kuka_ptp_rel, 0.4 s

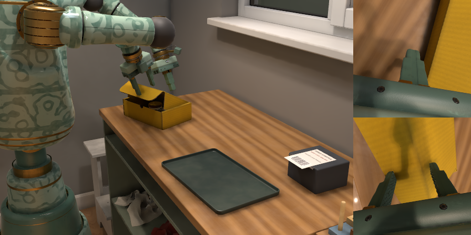R joints 87 8 -100 99 88 -93 24, 441 45 145, 33 7 -94, 93 17 34, 58. L joints 100 17 -140 61 -45 42 109, 605 143 92, 15 -35 -93, -96 -29 -4, 0. Torso joints 383. Base. Camera -186 -1369 605, 44 83 -35, 88 -48 -3

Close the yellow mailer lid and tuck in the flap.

R: PTP_REL {A1 -0.55, A2 0.17, A3 0.47, A4 -0.85, A5 -0.77, A6 1.16, A7 -4.34}
R: GRIP(59.8)
L: PTP_REL {A1 -4.74, A2 -2.57, A3 6.39, A4 0.18, A5 -12.67, A6 -1.44, A7 11.51}
L: GRIP(0.3)
SET_torso({t1 -1.2})
